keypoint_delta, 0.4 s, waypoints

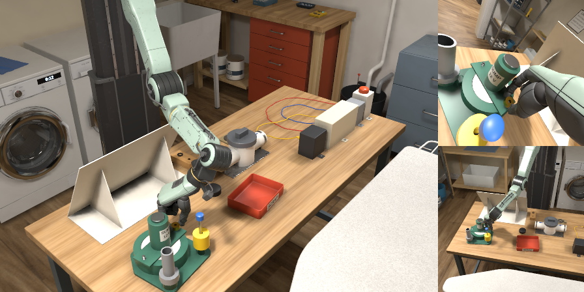R -140 895 1003, 1 100 -1, -99 1 10, 1, tips 6 42 149, 33 71 151, 8 54 84, -14 50 74. Base. Camera 1819, -1 53 85, 100 1 0

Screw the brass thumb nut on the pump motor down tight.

R500500500496500502505500501t515503498i489496497m500500499r500500500 B500500500
